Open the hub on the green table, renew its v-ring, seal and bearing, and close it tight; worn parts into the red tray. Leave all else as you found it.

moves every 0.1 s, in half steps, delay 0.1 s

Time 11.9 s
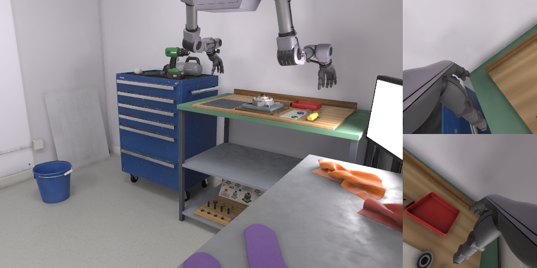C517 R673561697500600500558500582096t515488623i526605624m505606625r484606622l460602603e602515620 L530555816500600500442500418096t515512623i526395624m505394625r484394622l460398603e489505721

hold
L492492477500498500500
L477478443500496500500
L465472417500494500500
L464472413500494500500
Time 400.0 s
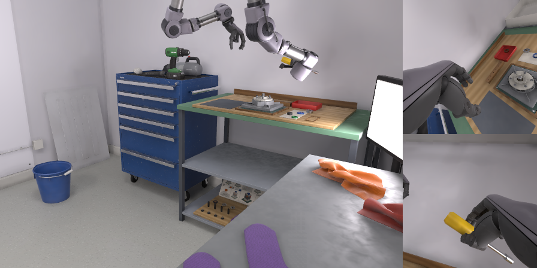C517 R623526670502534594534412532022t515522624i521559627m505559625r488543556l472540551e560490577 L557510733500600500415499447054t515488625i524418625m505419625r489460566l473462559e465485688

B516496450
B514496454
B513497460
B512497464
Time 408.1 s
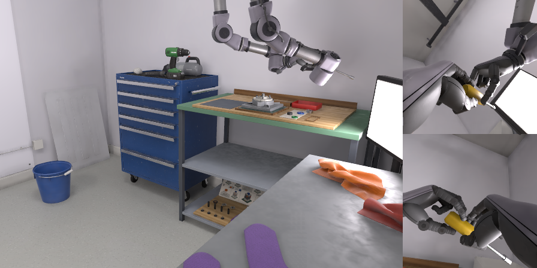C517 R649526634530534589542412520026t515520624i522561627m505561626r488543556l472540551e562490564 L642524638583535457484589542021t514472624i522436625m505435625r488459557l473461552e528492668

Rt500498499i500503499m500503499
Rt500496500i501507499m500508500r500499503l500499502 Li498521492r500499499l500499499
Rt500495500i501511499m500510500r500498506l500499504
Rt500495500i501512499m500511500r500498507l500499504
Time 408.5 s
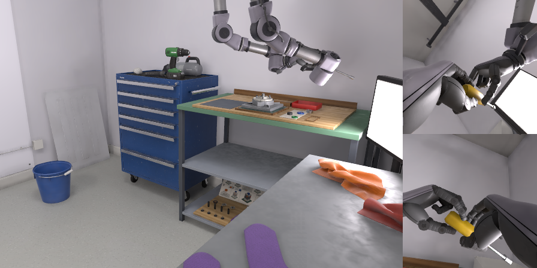C517 R649526634530534589542412520034t515517624i522566626m505567625r488542558l472540552e562490564 L642524638583535457484589543021t514472624i522436625m505435625r488458556l472460551e528492668

Rt500494501i501511500m500510500r500499505l500499505
Rt500495501i501508500m500509500r500499504l500499504
Rm500505500l500499503
Rt500501500l500499502
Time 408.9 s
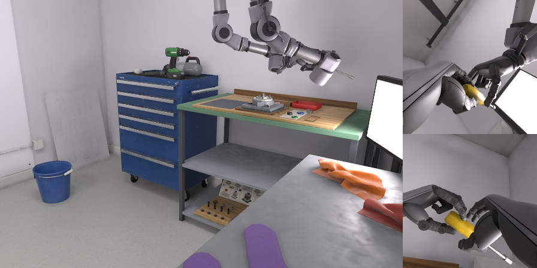C517 R649526634530534589542412520054t515510625i523579626m505579625r489540565l473538558e562490564 L642524638583535457484589543021t514472624i522436625m505435625r488457556l472460551e528492668

hold
Rt500503500
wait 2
R490488469
R480478440
R473474426
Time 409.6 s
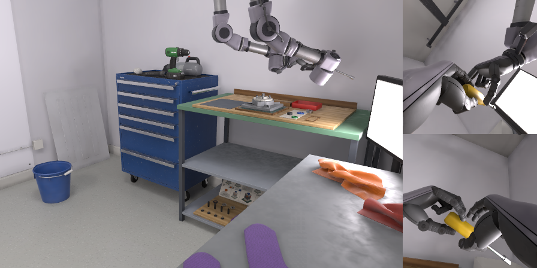C517 R649525632530534589542412520052t515513625i524580625m505580625r489540566l473537559e560490562 L642524638583535457484589543021t514472624i522436625m505435625r488457556l472460551e528492668

R475474426497502501500 L497500505500498504500
R478486415481508513500 L485492542501486522500
R477502403464516525500 L469486576499474539500
R477506403458520529500 L459480593500468547500
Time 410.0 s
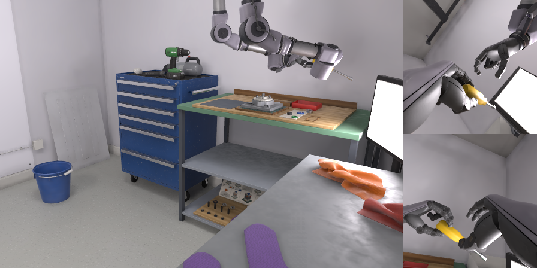C517 R644520615530542586546415525052t515513625i524580625m505580625r489540566l473537559e548492549 L641524641582541460476588542021t514472624i522436625m505435625r488457556l472460551e524493668

R481504403458522529500 L462476595500466547500
R486504403458524529500 L466474597500466547500
R484506406458524529500 L467476595501466545500
R484508406456522528500 L469478596501464545500
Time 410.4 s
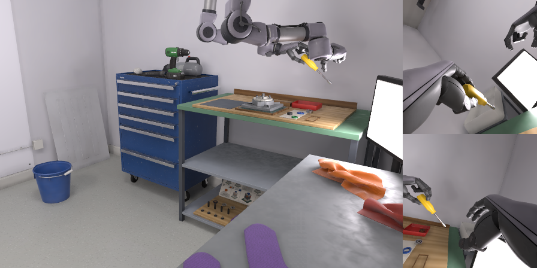C517 R639523593529571564567438540052t515513625i524580625m505580625r489540566l473537559e532490538 L632521662570568477440573533021t514472624i522436625m505435625r488457556l472460551e507491667

R484510402453522529500 L468478598502464547500
R485512400453524531500 L466478601503464550500
R485512400453524531500 L467478604502464552500
R486514398453524531500 L466480601502464552500
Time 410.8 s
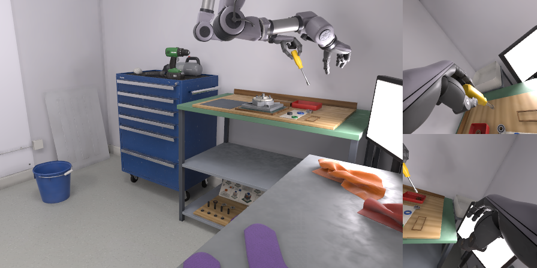C517 R635525571518593533585468543052t515513625i524580625m505580625r489540566l473537559e526487533 L624517683546588491413547515021t514472624i522436625m505435625r488457556l472460551e505491668

R486514398453522531500 L463480602502464552500
R490510427465516523500 L451478596502464547500t507461482i498521491
R495506467482508511500 L436474585502464543500
L416476562502468529500
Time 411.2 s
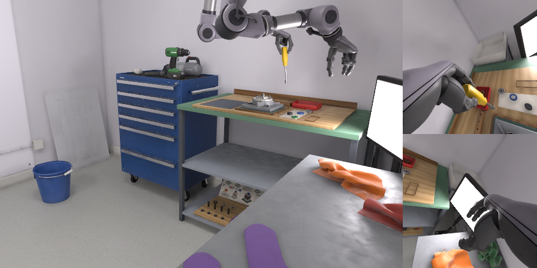C517 R631527551502600503594497535052t515513625i524580625m505580625r489540566l473537559e528486529 L615514704513599499401513491021t514472624i522436625m505435625r488457556l472460551e508490686

L404474541500474513500
L393472525500478504500
L393472516502480501500
L422480506500488500500
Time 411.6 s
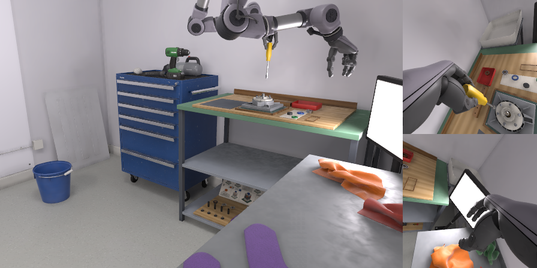C517 R631528550500600501594499534052t515513625i524580625m505580625r489540566l473537559e529486530 L595508714500600500404500471021t514472624i522436625m505435625r488457556l472460551e492478706

L469490501
L498498499
hold
L500500500
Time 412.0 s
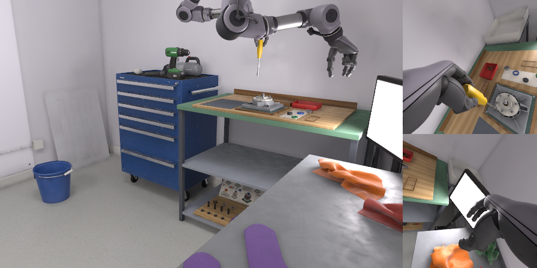C517 R631528550500600500594499534052t515513625i524580625m505580625r489540566l473537559e529487530 L585505715500600500406500466021t514472624i522436625m505435625r488457556l472460551e480464718

R500500500
hold
B500500503
B500501509
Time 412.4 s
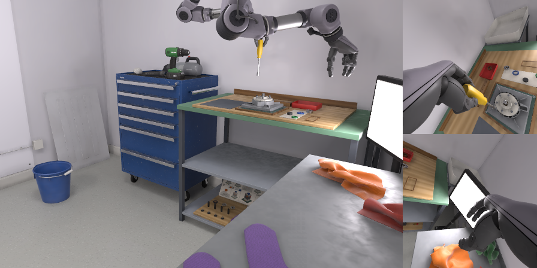C517 R631528550500600500594499534052t515513625i524580625m505580625r489540566l473537559e529487530 L585505715500600500406500466021t514472624i522436625m505435625r488457556l472460551e480463719

B499502518
B498503527
B498503535
B498504542
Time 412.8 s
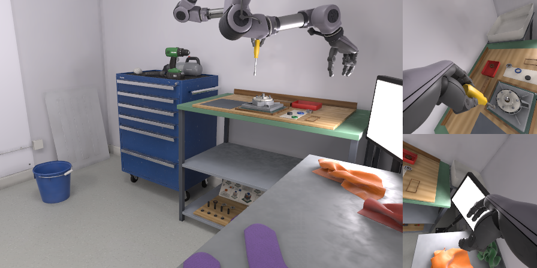C517 R633528556500600500592500538052t515513625i524580625m505580625r489540566l473537559e532487531 L579505718500600500408500462021t514472624i522436625m505435625r488457556l472460551e475463717

B498505549
B497505557
B497506562
B497506567
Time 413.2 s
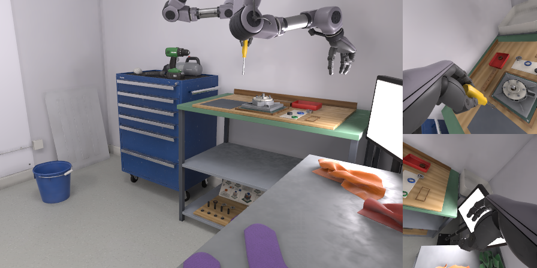C517 R639528575500600500586500551052t515513625i524580625m505580625r489540566l473537559e542487535 L562505727500600500414500449021t515472624i522436625m505435625r488457556l472460551e459463711

B497507574
B496507578
B496508581
B496508581
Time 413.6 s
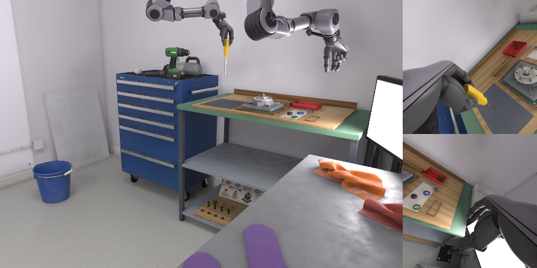C517 R642528603500600500573500568052t515513625i524580625m505580625r489540566l473537559e556487544 L535505736500600500427500432021t515472624i522436625m505435625r488457556l472460551e437463698

B495508585
B495508585
B496507583
B496507584
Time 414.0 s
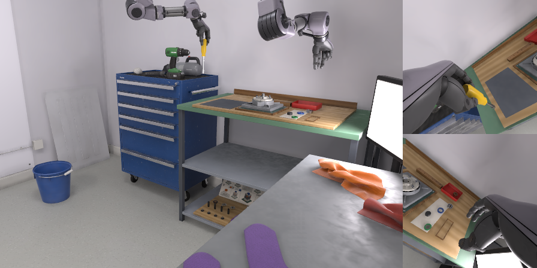C517 R638528635500600500554500584052t515513625i524580625m505580625r489540566l473537559e569487557 L502505738501600500446500416021t515472624i522436625m505435625r488457556l472460551e416463678

B496507580
B496508579
B496507572
B496507570
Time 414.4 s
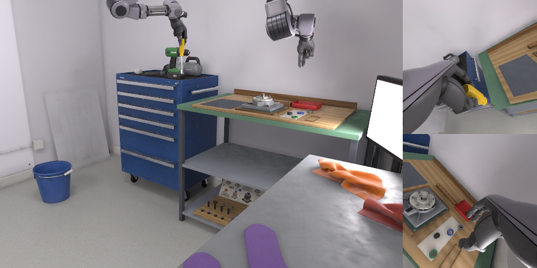C517 R627528665500600500532500595052t515513625i524580625m505580625r489540566l473537559e579487573 L470505732501600500467500406021t515472624i522436625m505435625r488457556l472460551e401463654

B497506564
B498505556
B498504550
B498504545
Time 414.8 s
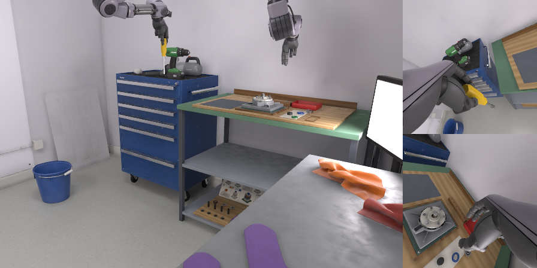C517 R613528687500600500514500599052t515513625i524580625m505580625r489540566l473537559e583487587 L446505723501600500486500401021t515472624i522436625m505435625r488457556l472460551e394463632

B498504536
B499503528
B499502519
B499501510
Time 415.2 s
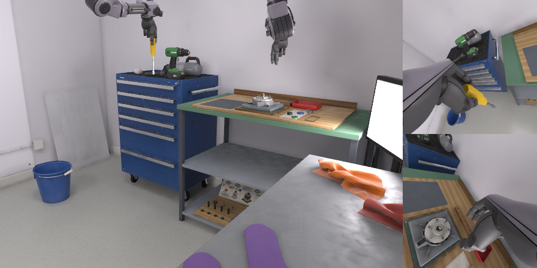C517 R603528698500600500502500600052t515513625i524580625m505580625r489540566l473537559e585487596 L433505715500600500497500400021t515472624i522436625m505435625r488457556l472460551e391463619

hold
hold
hold
hold
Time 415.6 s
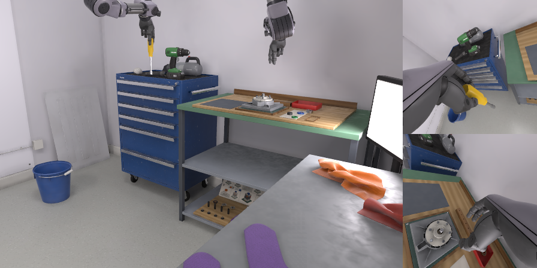C517 R601528700500600500501500600052t515513625i524580625m505580625r489540566l473537559e585487597 L431505713500600500499500400021t515472624i522436625m505435625r488457556l472460551e391463617

hold
R500506500e500506500 L500506500t507462483i498522491e500506500
R500518500e500518500 L500518500e500518500
R500534500e500534500 L500532500e498532500
R500546500e498542500 L500544500e504546498
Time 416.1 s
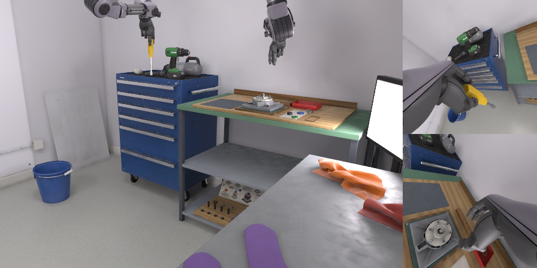C517 R601530700500600500501500600052t515513625i524580625m505580625r489540566l473537559e585488597 L431507713500600500499500400021t515472624i522436625m505436625r488457556l472460551e391465616

R500554500e496544502 L500554500e515556493
R500550500e496544500 L500550500e510552495
R500540500e500542500 L500540500e500542500
R500542500e500542500 L500542500e502542500
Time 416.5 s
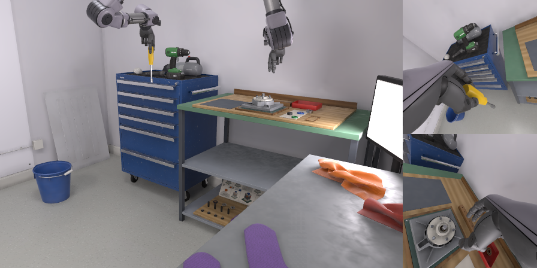C517 R601540700500600501501499600052t515513625i524580625m505580625r489540566l473537559e584497597 L431518713500600500499500400021t516472624i522436625m505436625r488457556l472460551e393476616

R500542500e500542500 L500542500e502544500
R500542500e500542500 L500540500e498540500
R500538500e500542500 L500538500t504461483e496538502
R500542500e500542500 L500542500e498542500
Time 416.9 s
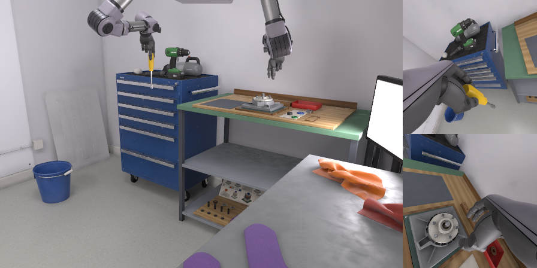C517 R601549700500600501501499600052t515513625i524580625m505580625r489540566l473537559e584506597 L431527713500600500499500400021t516472624i522436625m505436625r488457556l472460551e393485616

R500542500e500544500 L500542500e500542500
R500542500e500542500 L500540500e498542502
R500534500e504542500 L500534500e490534505
R500522500e506534500 L500522500e481520508
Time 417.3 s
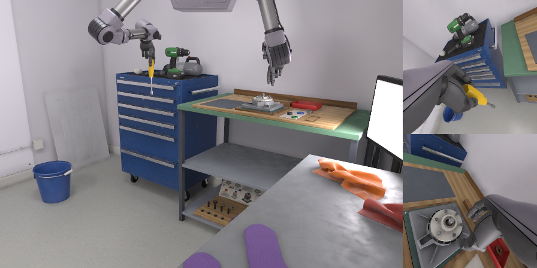C517 R601558700500600501501499600052t515513625i524580625m505580625r489540566l473537559e584515597 L431536713500600500499500400021t514472624i522436625m505436625r488457556l472460551e393494616

hold
hold
hold
hold
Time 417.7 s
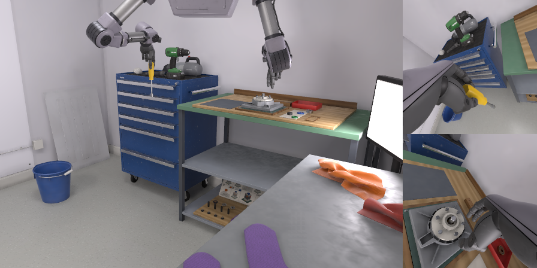C517 R601561700500600501501499600052t515513625i524580625m505580625r489540566l473537559e585520597 L431538713500600500499500400021t514472624i522436625m505436625r488457556l472460551e391496617

hold
R479508516500474500500t500498500i500502500m500503500
R459516531500450500500
R455520534500448500500i500502500
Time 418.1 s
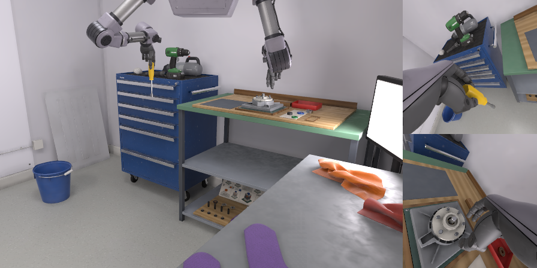C517 R600562701500600500494500600053t515513625i524581625m505581625r489540566l473537559e585520598 L431539713500600500499500400021t514472624i522436625m505436625r488457556l472460551e391496617

R466520525500458500500
R481518514500476500500
R496516506
R500510500
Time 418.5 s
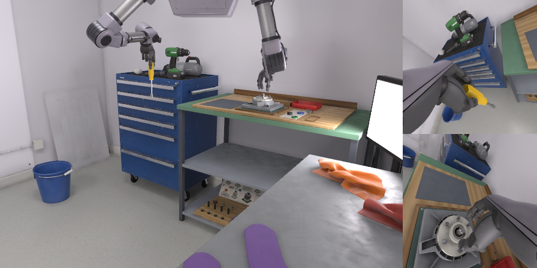C517 R592566707500600500464500593056t515511625i524583625m505583625r489540566l473537559e582522607 L431538713500600500499500400021t514472624i522436625m505436625r488457556l472460551e391496617

hold
hold
R500524498
R500548496
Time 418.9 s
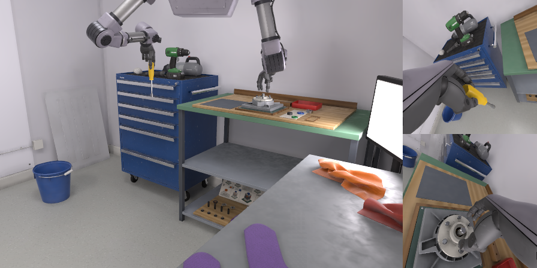C517 R592567707500600500464500593056t515511625i524583625m505583625r489540566l473537559e582522607 L431538713500600500499500400021t514472624i522436625m505436625r488457556l472460551e391496617

R498544498
R498524500
R500516500500500500500
R500516498
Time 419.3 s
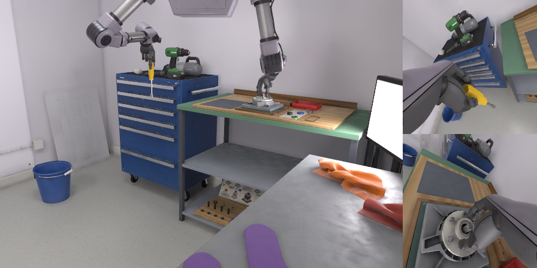C517 R592575706500600500464500593056t515511625i524583625m505583625r489540566l473537559e580523607 L431538713500600500499500400021t514472624i522436625m505436625r488457556l472460551e391496617

R500510500
hold
hold
Rt500501500i500498500m500498500
Rt500505500i500495500m500495500
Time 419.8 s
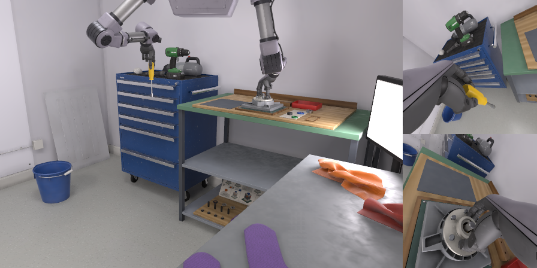C517 R593577706500600500464500593056t515511625i524582625m505583625r489540566l473537559e580523607 L431539713500600500499500400021t514472624i522436625m505436625r488457556l472460551e391496617

hold
Ri500500499m500495500
Rt500504500i500501500m500501500
Rt500505500m500501500
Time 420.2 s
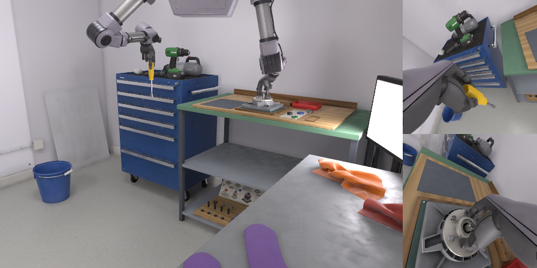C517 R592577706500600500464500593050t515514625i523580625m505579625r489540566l473537559e579523608 L431538713500600500499500400021t514472624i522436625m505436625r488457556l472460551e391496617

hold
Rt500501500i500499500m500499500
Rt501515497i499491499m500491498r500501499l500500499
Rt503531492i499484498m500484496r500500497l500500497
Rt504540486i498479496m500480494
Rm500480494r500500497l500500497
Rt504540486i498478495m500478493r500500497l500500498
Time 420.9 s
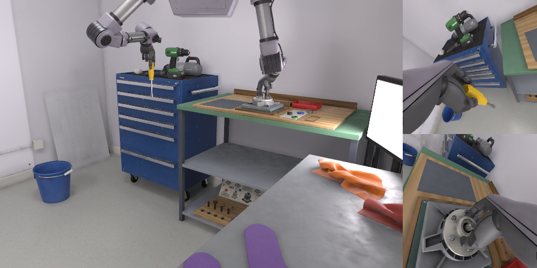C517 R592577706500600500464500593045t515518624i523578625m505579625r489540563l473537557e579523608 L431539713500600500499500400021t514472624i522436625m505436625r488457556l472460551e391496617

Rr500500497l500500498
Rr500500497l500500498
R500500500
R500496500r500501497l500501498
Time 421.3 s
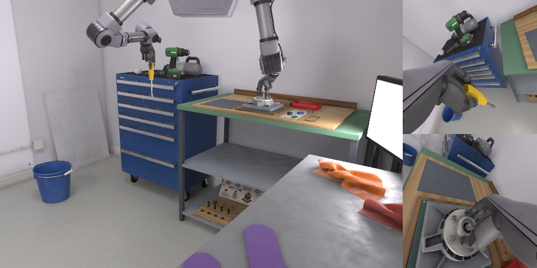C517 R592577706500600500464500593045t515519624i523578625m505579625r489540560l473537554e579523608 L431538713500600500499500400021t514472624i522436625m505436625r488457556l472460551e391496617

R500492500
R500490500
R500488500r500501499l500501499
R500488500
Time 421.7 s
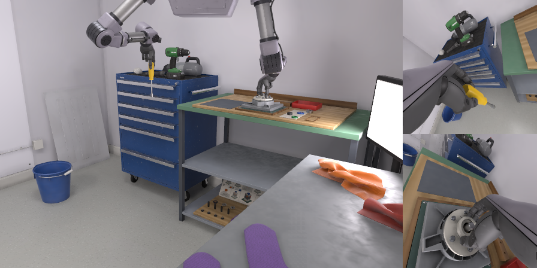C517 R592576706500600500464500593045t515519624i523578625m505579625r488541557l473538552e580523607 L431538713500600500499500400021t514472624i522436625m505436625r488457556l472460551e391496617

R500488500
Rr500501500l500501499
R502490502
hold
